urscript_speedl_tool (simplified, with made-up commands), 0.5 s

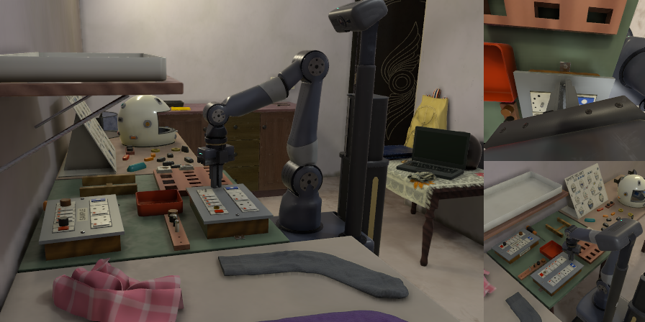R -76 417 1344, 0 100 0, 80 0 60, 8. Base. Camera 462, 0 25 97, 100 -1 0

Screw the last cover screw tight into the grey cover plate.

speedl(in_tool([-0.001, 0.001, 0.000, 0.00, 0.01, 2.22]), a=5)
rq_move(254)
set_base([0.000, 0.000, 0.000])
